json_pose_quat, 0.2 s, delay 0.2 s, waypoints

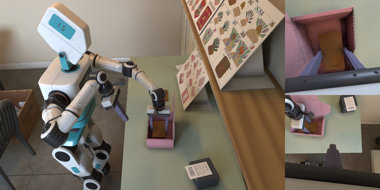R 409 -234 301, 38 0 -93, 0 -100 0, 0. L 552 -37 42, -1 0 -100, -100 -6 1, 74. Base. Camera 671 -1124 1171, -15 77 -62, 99 14 -6
{"right": {"position": [0.409, -0.234, 0.301], "rotation": [0.001, -0.981, 0.000, -0.192], "gripper": 0.000}, "left": {"position": [0.552, -0.037, 0.042], "rotation": [0.003, 0.726, -0.687, -0.001], "gripper": 0.074}, "base": [0.000, 0.000, 0.000]}

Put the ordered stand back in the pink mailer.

{"right": {"rotation": [0.003, -0.982, 0.001, -0.189], "gripper": 0.001}, "left": {"position": [0.552, -0.036, 0.017], "rotation": [0.002, 0.727, -0.687, 0.000], "gripper": 0.089}}
